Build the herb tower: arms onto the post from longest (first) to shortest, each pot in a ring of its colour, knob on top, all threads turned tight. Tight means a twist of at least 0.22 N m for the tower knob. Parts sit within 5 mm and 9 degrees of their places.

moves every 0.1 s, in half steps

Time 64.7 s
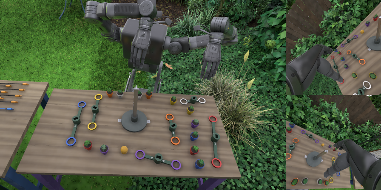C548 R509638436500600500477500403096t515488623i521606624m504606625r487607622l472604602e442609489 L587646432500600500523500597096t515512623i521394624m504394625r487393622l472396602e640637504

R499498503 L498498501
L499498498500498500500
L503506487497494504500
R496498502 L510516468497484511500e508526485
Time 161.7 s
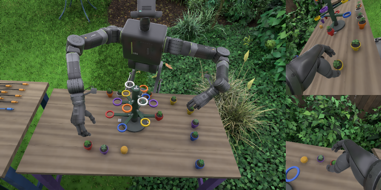C548 R447702372541591491477500403058t515510624i524583625m506584625r490540566l479539559e412652477 L598726439489598518586500551060t515491624i524416625m507416625r490460566l479461559e647679514

hold
hold
L498512501t500497500i500502500m500503500
L498528501t500496500m500502500
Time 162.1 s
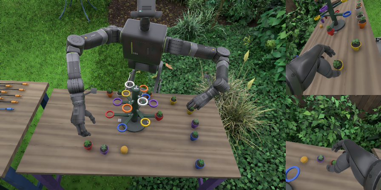C548 R447701372541591491477500403058t515510624i524583625m506584625r490540566l479539559e412652477 L598728439490598518586500551058t515490624i524417625m507417625r490460566l479461559e647678514

L498542501t500498500m500502500
L498544501t500497500i500502500m500502500
L498538501t499500500i500501500m500501500
L498526501
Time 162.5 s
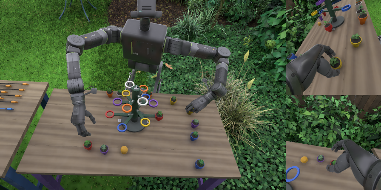C548 R447701372541591491477500403058t515510624i524583625m506584625r490540566l479539559e412652477 L598736439489598518586500551054t515487624i524419625m507419625r490460566l479461559e647678513

L499512503t500501500
hold
hold
hold
L498498501t500497500i500503500m500503500
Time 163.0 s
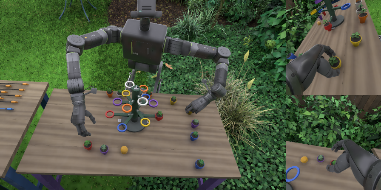C548 R447701372541591491477500403058t515510624i524583625m506584625r490540566l479539559e412652477 L598737439489598518586500551054t515488624i524419625m507419625r490460566l479461559e647677513

L498500501t500495500i500505500m500505500
Lt500495500i500505500m500505500
Lt500496500i500505500m500505500
Lt500496500i500505500m500505500
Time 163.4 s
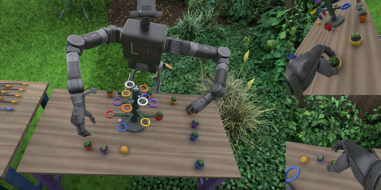C548 R447701372541591491477500403058t515510624i524583625m506584625r490540566l479539559e412652477 L598738439489598518586500551043t515483625i524425625m507425625r490460566l479461559e647677513

Lt499500500i500505500m500505500
Lt500498500i500501500m500501500
Lt501492499i499502500m500502499r500500499l500500499
Lt501487498i499503499m500503498r500500497l500500497
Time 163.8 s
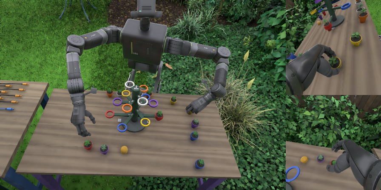C548 R447701372541591491477500403058t515510624i524583625m506584625r490540566l479539559e412652477 L598738439489598518586500551042t515483625i524426626m507426625r490460565l479461559e647677513

L499494503t501487498i499505499m500505498
L499476503t501487498i499507499m500507499r500500497l501499497
L493454499r500500497
L474438484500502500500l501499498
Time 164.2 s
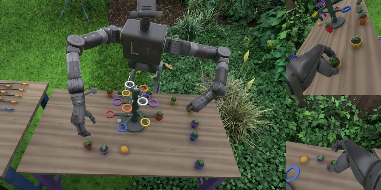C548 R447701372541591491478500403058t515510624i524583625m506584625r490540566l479539559e412652477 L598733439489598518586500551040t515482624i524426626m507427626r490460561l479460555e647677513

L450432468500504500500r500500497l500500498
L428430452500506500500
L415432445500506500500r500499497l500500498
L412434442500506500500
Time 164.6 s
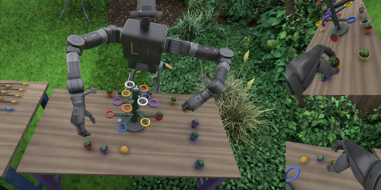C548 R447702372541591491477500403058t515510624i524583625m506584625r490540566l479539559e412652477 L586722430490598519588500548040t515482624i524426626m507427626r490460559l479460553e646672501

L413436444500506500500
L412436442498506501500t500488498r500499499l500499499e465446406
L414438443498506501500e458444409
L412438442498506501500e445442411
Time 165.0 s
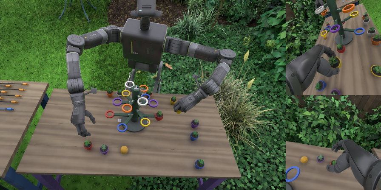C548 R447701372541591491477500403058t515510624i524583625m506584625r490540566l479539559e412652477 L568709417491598519590500544040t515482624i524426626m507427626r490458557l478459552e639662483

L412442442500506500500r500499499l500499499e440442414
L409442441500506500500e435450417
L407442442498506501500e427454420
L404448444498506501500e419460420
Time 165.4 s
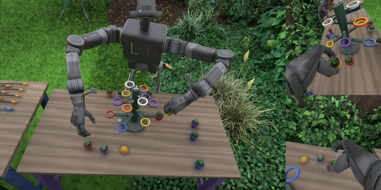C548 R447702372541591491477500403058t515510624i524583625m506584625r490540566l479539559e412652477 L551698406492598520592500540040t515482624i524426626m507427626r490458556l478458551e627652467

L402454445498506501500e413462428
L398464447500506500500
L397474449
L398488458498504501500
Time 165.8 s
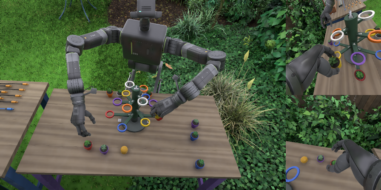C548 R447702372541591491477500403058t515510624i524583625m506584625r490540566l479539559e412652477 L531692395493598520593499537040t515482624i524426626m507427626r490458556l478458551e610646453

L406504470498504501500
L426518484
L449522493e454504476
L475514499
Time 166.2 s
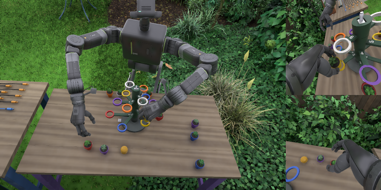C548 R447701372541591491477500403058t515510624i524583625m506584625r490540566l479539559e412652477 L518696391493598520594500535040t515482624i524426626m507427626r490458556l478458551e598646446

hold
L499500503
hold
hold
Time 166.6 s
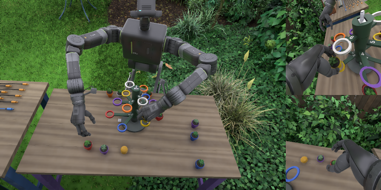C548 R447701372541591491477500403058t515510624i524583625m506584625r490540566l479539559e412651477 L518696391492598520594500535040t515482624i524426626m507427626r490458556l478458551e597646446

L499512503498500501500
L500528504
L500542504498500501500
L501542502
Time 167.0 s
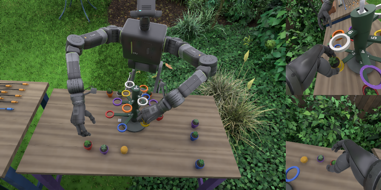C548 R447701372541591491477500403058t515510624i524583625m506584625r490540566l479539559e412651477 L518702391492598519594501535040t515482624i524426626m507427626r490458556l478458551e598649445

L499536503
L499526503
L499512503
hold
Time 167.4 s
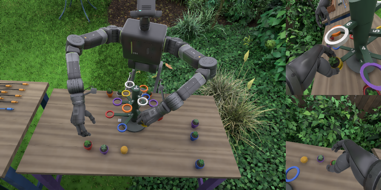C548 R447701372541591491477500403058t515510624i524583625m506584625r490540566l479539559e412651477 L518707391492598519594501535040t515482624i524426626m507427626r490458556l478458551e598651445

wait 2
L499500503t500494499i500503499m500503499
Lt499500500i500501500m500501500
Lt500501500i500499500m500499500
Lt500501500i500498500m500498500
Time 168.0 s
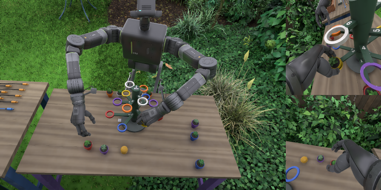C548 R447701372541591491477500403058t515510624i524583625m506584625r490540566l479539559e412651477 L518707391492598519594501535043t514484624i524426626m507426626r490458556l478458551e598652445

Lt500501500i500497500m500497500
Lt500502500i500497500m500497500
Lt500507500i500492500m500491500r500500503l501502502
Li500492500r500501504l500501503
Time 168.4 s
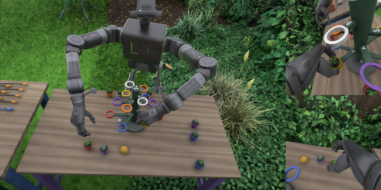C548 R447701372541591491477500403058t515510624i524583625m506584625r490540566l479539559e412651477 L517707391492598519594501535051t514487624i524421626m507421626r490458557l478459551e598652445

Lm500495499r500503504l501502506
Li500498500r500501505l500501504
L503488496r500501504
L509470486499496498500r500499503l500500502
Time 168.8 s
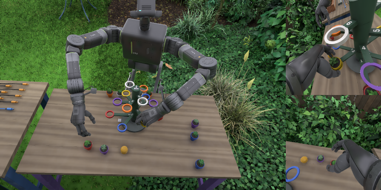C548 R447701372541591491477500403058t515510624i524583625m506584625r490540566l479539559e412651477 L518707391492598519594501535060t514491624i524415626m507416625r490460563l478460557e598652445

L524452476499490498500r500500502e497478504
L544442468500482500500r500500502e506472508
L572454474500476500500l500500501
L599480496500470500500
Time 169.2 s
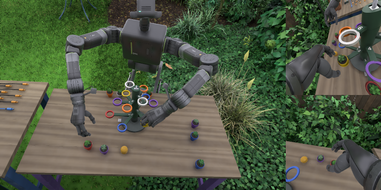C548 R447702372541591491477500403058t515510624i524583625m506584625r490540566l479539559e412652477 L525698385490598518590501545061t514491624i524415626m507416625r490460565l478460558e600647447

L617508521500468500500
L619524535500466500500l501501501e599506566
L616530542500464500500e597512574
L611534544500464500500e590518578
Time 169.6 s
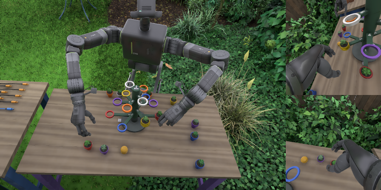C548 R447701372541591491478500403058t515510624i524583625m506584625r490540566l479539559e412652477 L547701390487598515577501564061t514491624i524415626m507416625r490460566l479461560e619648460

L610538547502464499500e587540581
L610540547502464499500
L609540545502464499500
L606540544500466500500
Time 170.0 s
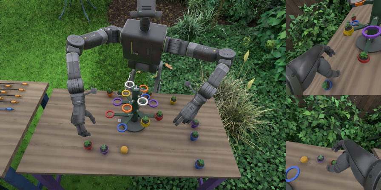C548 R447702372541591491478500403058t515510624i524583625m506584625r490540566l479539559e412652477 L568709399483598512560500580061t514491624i524415626m507416625r490460566l479461560e635657476

L607540546500466500500
L608544548500468500500
L602544544502470499500
L594546542502474499500
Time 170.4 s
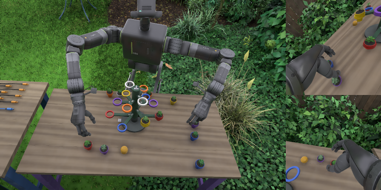C548 R447701372541591491478500403058t515510624i524583625m506584625r490540566l479539559e412652477 L586717406481598508543501590061t514491624i524415626m507416625r490460566l479461560e644669495

L576544533501482497500
L553540524
L530528514499498498500
hold
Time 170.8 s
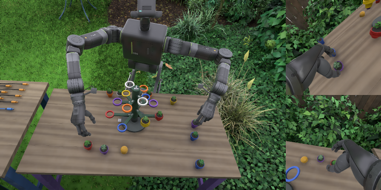C548 R447701372541591491477500403058t515510624i524583625m506584625r490540566l479539559e412652477 L600726412480598507533500594061t514491624i524415626m507416625r490460566l479461560e646674504

hold
hold
hold
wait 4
L499510503t501499500
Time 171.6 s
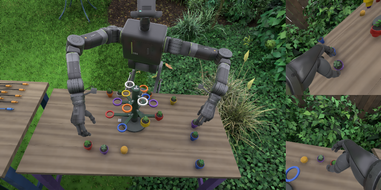C548 R447701372541591491477500403058t515510624i524583625m506584625r490540566l479539559e412652477 L601726412481598507533500594061t514491624i524415626m507416625r490460566l479461560e646675505

L496526502t501494500i500502500m500503500r500500499l500499499
L496542502t500498500m500502500r499500500l500499500
L499546503t500497500
L499538503t500501500i500501500r500500501l500500501
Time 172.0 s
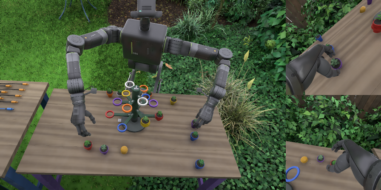C548 R447701372541591491477500403058t515510624i524583625m506584625r490540566l479539559e412652477 L601735412481598507533500594055t515488624i524417626m507418625r490460566l479460559e646674504

L499526503
L498512501
L499504503
hold
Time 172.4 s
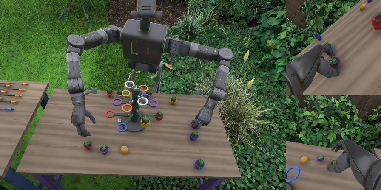C548 R447701372541591491477500403058t515510624i524583625m506584625r490540566l479539559e412652477 L601737412481598507533500594056t515489624i524418626m507418625r490460566l479461560e646673503

hold
hold
Lt500495500i500505500m500505500
L498498501
Lt500495500i500505500m500505500
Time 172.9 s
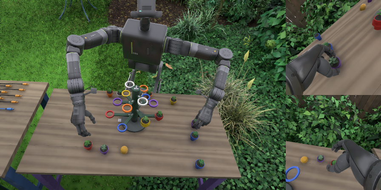C548 R447701372541591491477500403058t515510624i524583625m506584625r490540566l479539559e412652477 L601737412481598507533500594047t515485624i524422626m507422625r490460566l479461560e646673503

Lt500496500i500506500m500505500
L499498503t500496500i500506500m500505500
Lt500501500i500506500m500505500
Lt500497500i500502500m500501500l500500499
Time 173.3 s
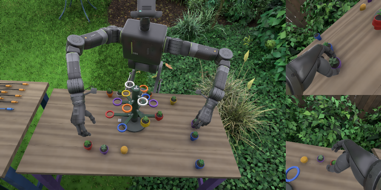C548 R447701372541591491477500403058t515510624i524583625m506584625r490540566l479539559e412652477 L601738412481598507533500594043t515485625i524427626m507427625r490460566l479461560e646673503

Lt500491499i499502499m500501499r500500498l500500498
Lt501486498i499503499m500502499r500500497l501500497
L499494503i499505499m499504499r500500497
L499476503t501488498i499508499m499507499r500500497l501499497
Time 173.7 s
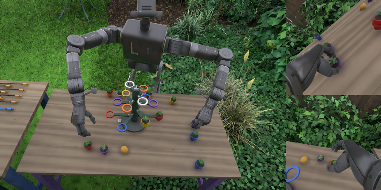C548 R447701372541591491477500403058t515510624i524583625m506584625r490540566l479539559e412652477 L601737412481598507533500594041t515481624i524426626m506425625r490460563l479461557e646673503

L495454503r500500497
L475432504r500500497l500500498
L452420507500500500500r500500497l500500498
L430412509
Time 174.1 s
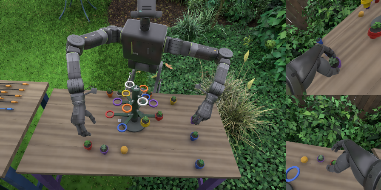C548 R447701372541591491478500403058t515510624i524583625m506584625r490540566l479539559e412652477 L595725413481598506533500594040t515482624i524427626m506426625r490460560l479460554e646673504

L420412510t500488498r500499497l500499498
L412412509
L412414509
L412412509r499499499l500499498
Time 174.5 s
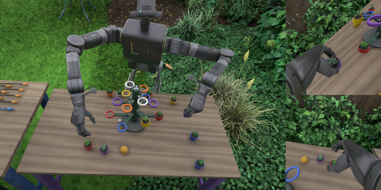C548 R447702372541591491477500403058t515510624i524583625m506584625r490540566l479539559e412652477 L579709414481598507533500594040t515482624i524427626m506426625r490459557l479459552e645669497

L412412512
L410416513
L407418512r500498499
L406424510
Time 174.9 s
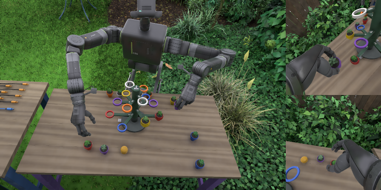C548 R447701372541591491477500403058t515510624i524583625m506584625r490540566l479539559e412652477 L562693416481598507533500594040t515482624i524427626m506426625r490457556l478458551e641662486

L402428510e457436434
L395436511e451428435
L394450512
L395472511
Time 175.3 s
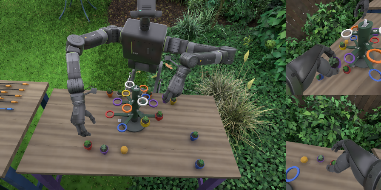C548 R447701372541591491477500403058t515510624i524583625m506584625r490540566l479539559e412652477 L542682417481598507533500594040t515482624i524427626m506426625r490457556l478458550e632649474

L404494509
L424512505
L448518504
L475514504
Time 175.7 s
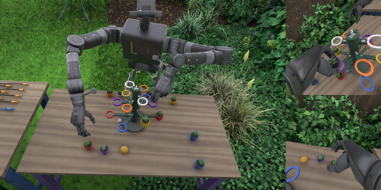C548 R447702372541591491477500403058t515510624i524583625m506584625r490540566l479539559e412652477 L529685418481598507533500594040t515482624i524427626m506426625r490457556l478458550e622643464

hold
hold
hold
hold
L498498501
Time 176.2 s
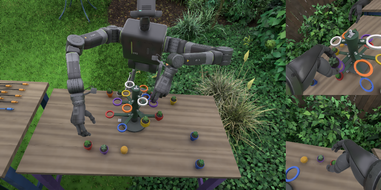C548 R447701372541591491477500403058t515510624i524583625m506584625r490540566l479539559e412652477 L529685418481598507533500594040t515482624i524427626m506426625r490457556l478458550e622644464

L498500501
L498512501
L499528503499500498500
L499540503e497508495
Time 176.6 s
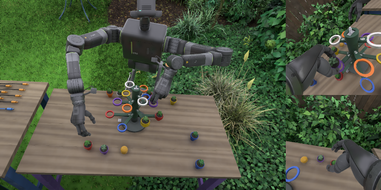C548 R447701372541591491477500403058t515510624i524583625m506584625r490540566l479539559e412652477 L528689418481598507533500594040t515482624i524427626m506426625r490457556l478458550e621644463

L499544503497500499500e501508497
L499536503
L499526503
hold
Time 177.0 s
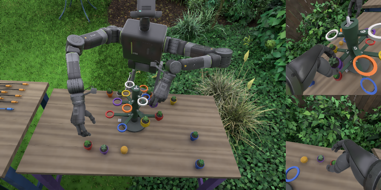C548 R447701372541591491477500403058t515510624i524583625m506584625r490540566l479539559e412652477 L528695418481598506533501594040t515482624i524427626m506426625r490457556l478458550e622646463

hold
L499498503
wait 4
L501498502
hold
hold
hold
L499500503t500491499i500505499m501504499
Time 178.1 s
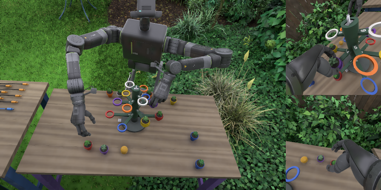C548 R447701372541591491477500403058t515510624i524583625m506584625r490540566l479539559e412652477 L529696418481598506533501594040t515482624i524427626m506426625r490457556l478458550e622647463

Lt500497500i500502500m500501500
L499500503t500501500i500499500m500499500
Lt500501500i500498500
Lt500501500i500498500m500498500
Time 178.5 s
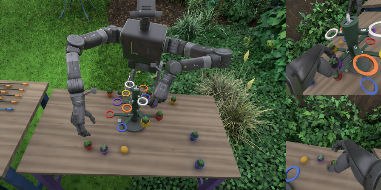C548 R447701372541591491477500403058t515510624i524583625m506584625r490540566l479539559e412652477 L529697418481598506533501594044t515484625i524425626m506425626r490457556l478458550e622647463

Lt500502500i500498500m500497500
Lt500505500i500493500m500494500r500501501l500501501
Lt500507500i500491500m500492500r500500503l501503503
Lt500505500r500501504l500501504
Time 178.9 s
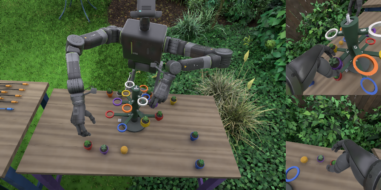C548 R447701372541591491477500403058t515510624i524583625m506584625r490540566l479539559e412652477 L529697418481598506533501594057t514490625i524417626m506417626r490457558l479460553e622647463

Lr500503505l500501503
Lr500502506l500501505
R504504500500504500500t500499500i500501500m500501500 L507500501501500502500l501501504
R513516495500512500500 L523504497502498504500r500500503l501500504
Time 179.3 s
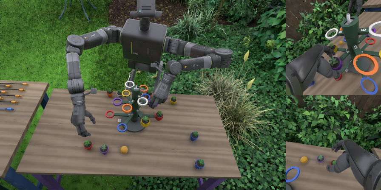C548 R448702372541591490476500403059t515510624i524583625m506584625r490540566l479539559e412652477 L529697418481598506533501594060t515491625i524416626m506416626r490460564l479461558e622647463

R526532489498522501500 L547510491505494509500r500500502
R535544484499530503500 L569516485506492515500
R537550481501536502500 L586520483507490521500
R541554479501540502500 L595522480508490525500
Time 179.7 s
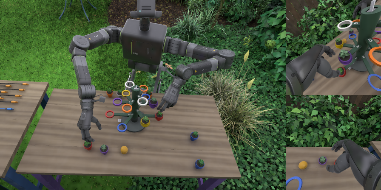C548 R454711368537591483457500410060t515509624i524584625m506584625r490540566l479539559e419650473 L542700415470595508528500596060t515491625i524416626m506416626r490460566l479461560e632655471

R539556480500542500500e563522465 L594520481507490523500
R537558481498540501500e559544465 L584518484505492518500
R529558483500532500500e546560472 L568516488503494510500
R520552487e535556480 L549512490
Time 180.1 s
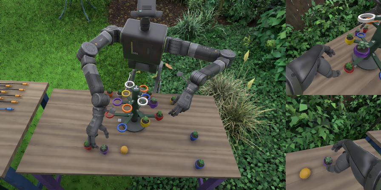C548 R461722364532591475437500422060t515509624i524584625m506584625r490540566l479539559e430656467 L558704411459591510523500597060t515491625i524416626m506416626r490460566l479461560e640663484

R512538492 L531506495501498502500
R504518498
L504498503
hold
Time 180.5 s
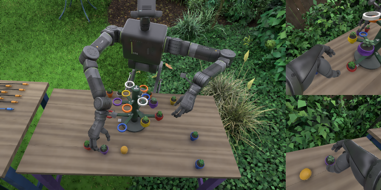C548 R462726363532591474437500423060t515509624i524584625m506584625r490540566l479539559e433661466 L561705411459591510522500597060t515491625i524416626m506416626r490460566l479461560e641664487

hold
R501512502t500502500i500498500m500497500
R503528501t500504500m500498500
R503544501t500502500m500498500e511538495
R500544500e507544496
